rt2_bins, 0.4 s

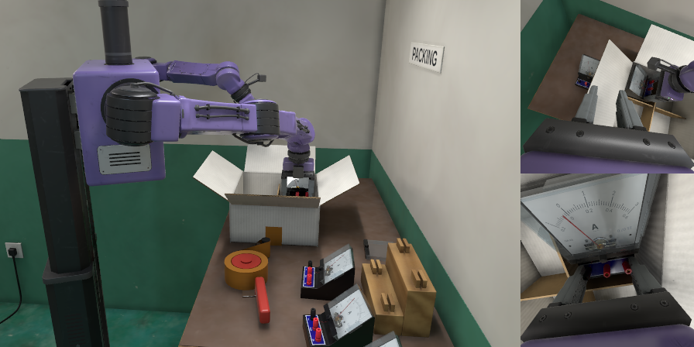R 554 87 88, 1 3 -100, 92 -38 0, 73. L 510 290 281, 60 -13 -79, -20 -98 0, 34. Base. Camera 63 -1099 601, 28 90 -32, 96 -29 1

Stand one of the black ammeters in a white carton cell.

0 128 128 106 128 127 128 31 128 128 128 128 128 128 162 128 128 128
